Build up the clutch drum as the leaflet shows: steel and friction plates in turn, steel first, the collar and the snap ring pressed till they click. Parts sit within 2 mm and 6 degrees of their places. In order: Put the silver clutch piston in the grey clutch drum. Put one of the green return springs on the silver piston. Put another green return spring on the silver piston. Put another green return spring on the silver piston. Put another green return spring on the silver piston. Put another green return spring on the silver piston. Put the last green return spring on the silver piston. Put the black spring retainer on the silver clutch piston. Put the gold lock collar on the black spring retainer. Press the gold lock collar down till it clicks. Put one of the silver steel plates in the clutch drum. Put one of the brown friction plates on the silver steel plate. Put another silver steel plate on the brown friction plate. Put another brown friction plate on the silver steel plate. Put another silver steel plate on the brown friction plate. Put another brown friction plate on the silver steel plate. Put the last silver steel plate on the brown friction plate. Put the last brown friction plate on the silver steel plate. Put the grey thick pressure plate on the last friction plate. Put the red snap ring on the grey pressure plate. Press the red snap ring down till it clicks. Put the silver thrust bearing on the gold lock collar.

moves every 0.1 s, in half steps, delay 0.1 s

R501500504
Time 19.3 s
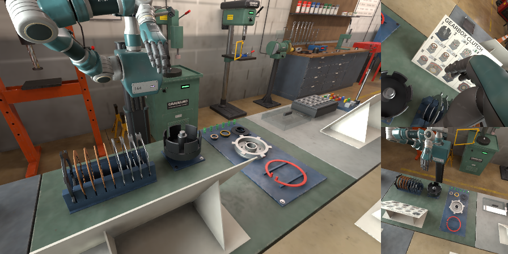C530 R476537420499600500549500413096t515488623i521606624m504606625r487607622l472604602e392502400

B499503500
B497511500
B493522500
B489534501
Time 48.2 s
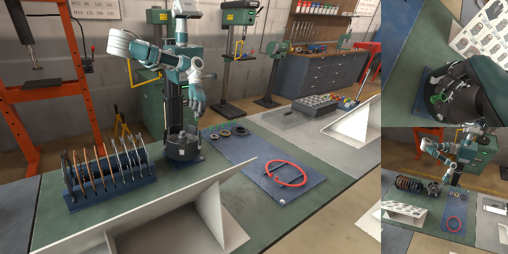C530 R509594441484599494537500407005t515536624i524557626m506556625r490543556l478542551e429522452

R475488426500474500500t501510497m500495497
R478504429500476500500
R483524442498482501500
R489544464498488501500
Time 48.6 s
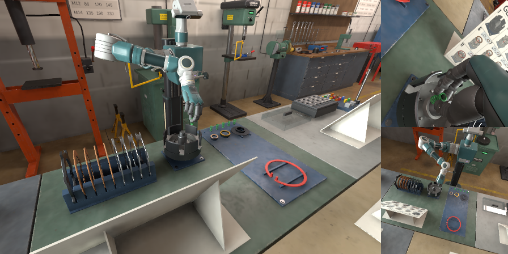C530 R505594426485599492552501414005t515535624i524556626m507556625r490543556l478542551e418527455

R495558483498492501500
R498568494t501510497i498495498m499496498
R500556500t501507498i499496498m499497499
R501528504
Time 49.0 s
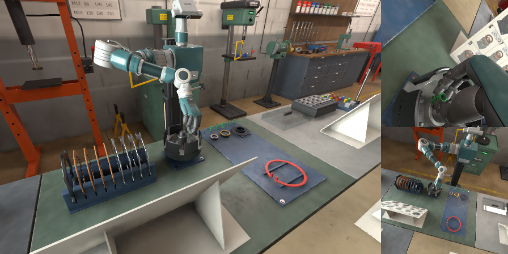C530 R504607423485598491555500416006t515535624i524556626m506556625r490543556l478542551e418533453

hold
hold
hold
R503514503
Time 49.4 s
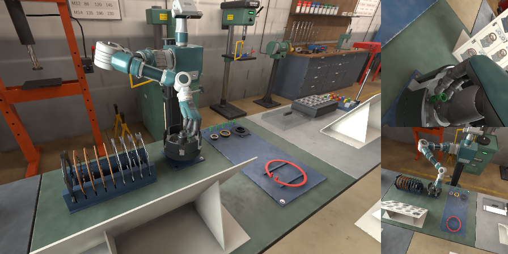C530 R504608424485598490555500416006t515535624i524556625m506556625r490543556l478542551e418533453

R503526505e500526494
R502532506
R501524502
R501514502
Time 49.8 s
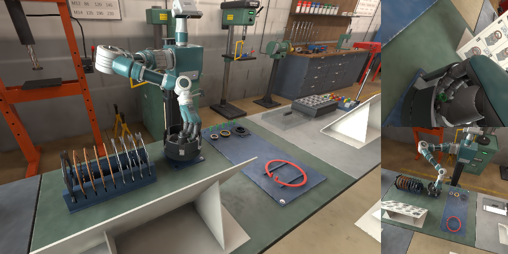C530 R505613424486598491555500416006t515535624i524556625m506556625r490543556l478542551e419538452

hold
hold
Rt501506499i499497499m500497499
Rt500502500i500499500m500499500
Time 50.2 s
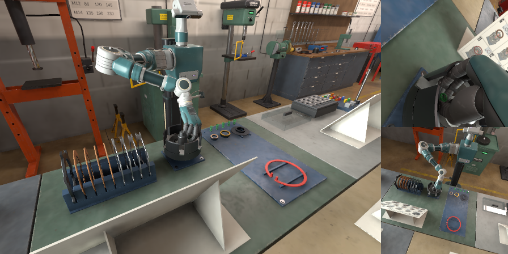C530 R505614424486599490555500416006t515535624i524556625m506556625r490543556l478542551e419538451

Rt500499500i500501500m500501500
R501500504i500501500m500502500
Rt500498500i500502500m500502500
Rt500498500i500503500m500503500
Rt500495500i500506500m500506500r500499501l500499501
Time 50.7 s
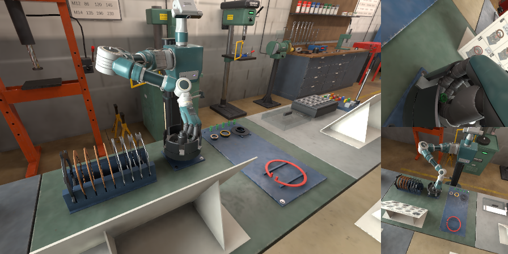C530 R505614424486599491555500416010t515533624i525558625m506558625r490543556l478542551e419538451

Rt500496500i500507500r500497503
Ri499507500r500498506l501498505
Rl501499504
Ri499504500r500500503l501498504
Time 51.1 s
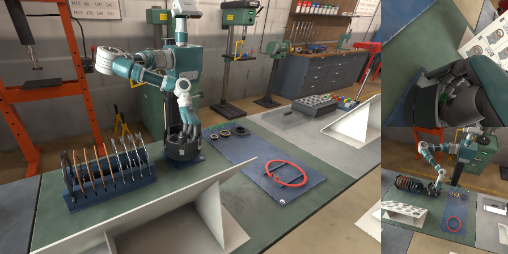C530 R504614424486599491555500416019t514529624i524564625m506564625r490540560l478540554e419538452

Rr500500502l500500504
R502494501r500500502l500500504
R502480501i501502501r500500502
R504460501r500500502
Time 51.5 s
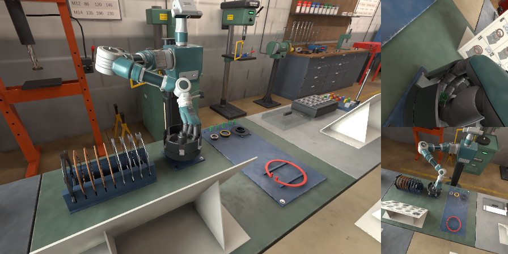C530 R504613424486599491555500416021t515529624i523566625m506564625r490540564l478539559e418538452

R503442503r500500502
R501430504i501499500
R501422504i500498500
R501422504i500498500
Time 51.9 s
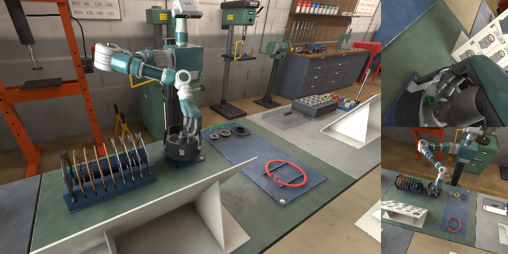C530 R505602424486598490555500416021t515529624i524566626m506564625r490540566l479539560e416533454

R501448504e494478510
hold
hold
hold
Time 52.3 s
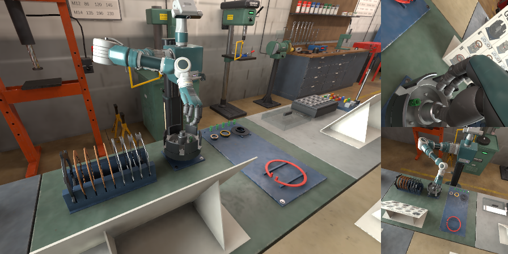C530 R505593424485598490555500416020t515529624i524565626m506564625r490540566l479539560e416530455

hold
hold
R518498539500514500500t500496500i500503500m501504500
R536498575500528500500
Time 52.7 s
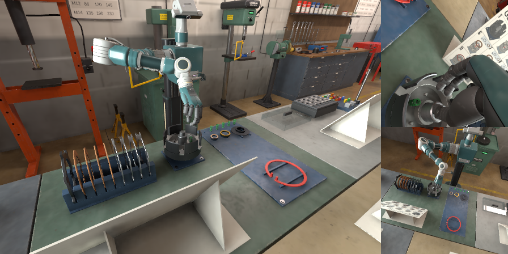C530 R505593426485599491552500415022t514528624i524565626m506565625r490540566l479539560e417529454

R547500595500534500500
R546504591500534500500
R545512585500532500500e604474479
R544522584501528502500
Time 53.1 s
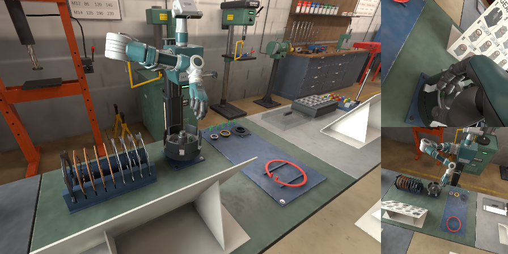C530 R515595446484599495528500404028t514525624i524568626m507568625r490540566l479539560e437524449

R546532583501526502500
R548542583500526500500
R549552578500524500500
R549558576500522500500
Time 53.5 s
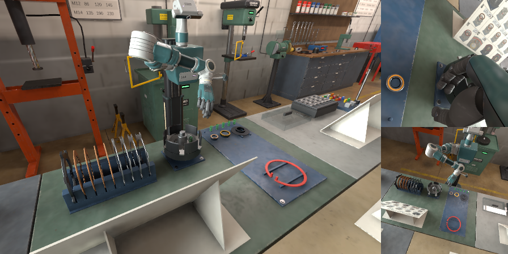C530 R525604462483598498511500401028t514525624i524568626m507568625r490540566l479539560e462525447

R548560574502520499500
R545556569502518499500e606530518
R528536544500512500500e569510517
hold
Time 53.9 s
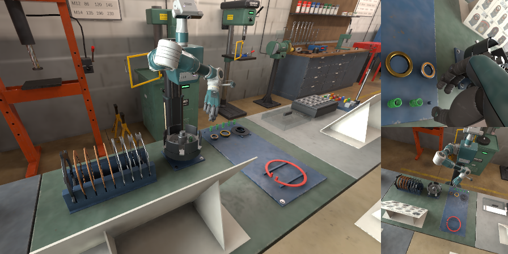C530 R532613473482598500501500400028t514525624i524568626m507568625r490540566l479539560e483531450

hold
R498498501
hold
hold
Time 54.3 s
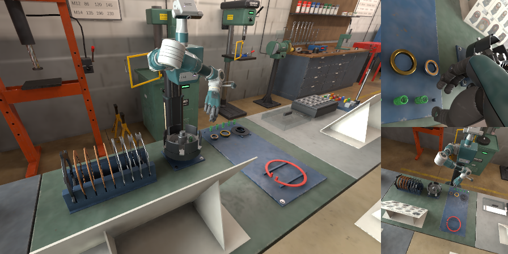C530 R532613473483598500500500400028t514525624i524568626m507568625r490540566l479539560e483531450

R503500503
hold
hold
hold
R501522502
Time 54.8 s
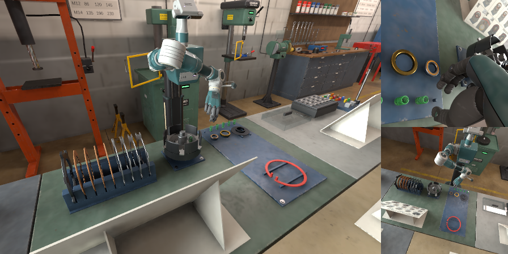C530 R532613473483598500500500400028t514525624i524568626m507568625r490540566l479539560e484531450

R500544500
R502554499
R502546501
R501536502
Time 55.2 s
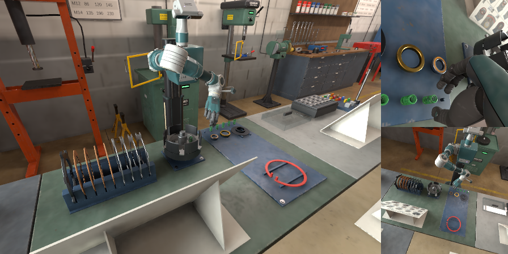C530 R532623473482598500500500400028t514525624i524568626m507568625r490540566l479539560e486537449

R499526502
R499516502
hold
hold
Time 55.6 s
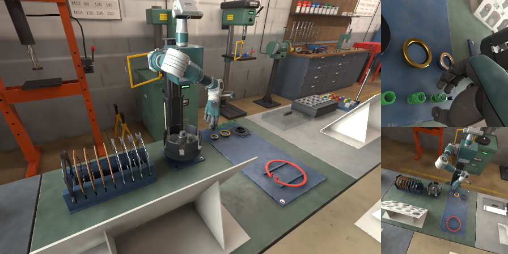C530 R532627473483598500500500400028t514525624i524568626m507568625r490540566l479539560e487539449

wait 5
Rt501506500i500493500m500495500
hold
Rt500506500i500493499m500495500
Rt500505500i500493499m500495500
Rt500504500i500494500m500495500
